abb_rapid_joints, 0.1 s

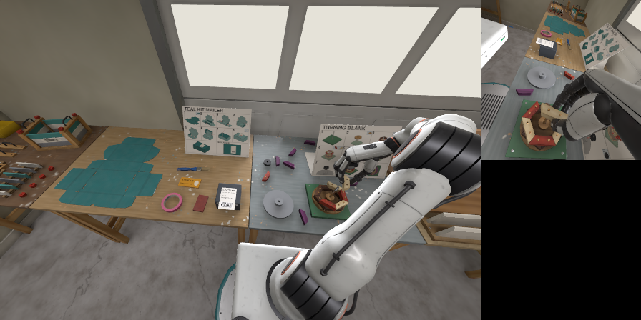R joints 43 35 82 -10 112 -153, 469 -278 192, -24 5 -97, 30 95 -3, 17, tips 21 49 176, 34 87 178, 9 87 178, -15 60 80, -31 59 72. Torso joints 576. Base. Camera 19 161 799, 65 6 -76, 9 -100 0
MoveAbsJ [43.2,34.8,82.1,-10.4,111.6,-153.4], vmax, fine, tool0;
g_MoveTo 16.9;
Set_thumb [21.4,48.9,176.4];
Set_index [33.8,87.1,178.3];
Set_middle [8.5,87.2,177.6];
Set_ring [-14.5,59.7,79.8];
Set_little [-31.2,59.4,72.3];
Set_torso [575.9];
Set_base [0.0,0.0,0.0];

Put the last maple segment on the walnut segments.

MoveAbsJ [38.3,31.7,84.5,-14.4,116.4,-158.3], vmax, fine, tool0;
g_MoveTo 1.9;
Set_thumb [22.5,63.1,172.1];
Set_index [32.6,79.8,176.2];
Set_middle [8.1,79.6,174.7];
Set_ring [-14.7,60.9,79.1];
Set_little [-30.6,59.3,72.2];
